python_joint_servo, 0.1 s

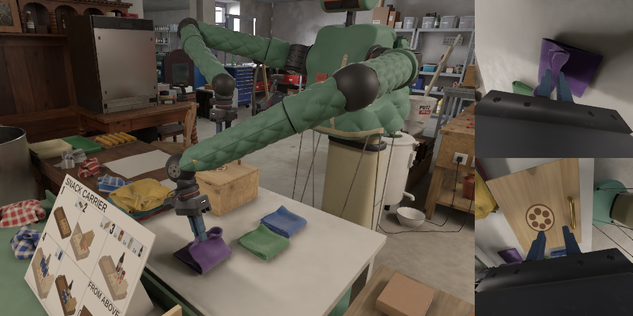R joints 111 46 -124 129 -90 67 -20, 590 -170 253, 0 0 -100, -99 -15 0, 34. L joints 90 18 -121 71 90 -79 64, 901 132 81, -6 36 -93, 15 -92 -36, 12. Torso joints 789. Camera 1326 798 616, -60 -72 -35, -77 63 2
right.servo_j([1.941, 0.806, -2.160, 2.249, -1.572, 1.165, -0.350])
right.gripper.move(0.034)
left.servo_j([1.574, 0.307, -2.114, 1.241, 1.578, -1.386, 1.117])
left.gripper.move(0.012)
torso.move(0.789)

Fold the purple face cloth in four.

right.servo_j([1.946, 0.807, -2.158, 2.250, -1.567, 1.168, -0.351])
left.servo_j([1.563, 0.229, -2.157, 1.178, 1.582, -1.419, 1.126])
left.gripper.move(0.005)
torso.move(0.786)
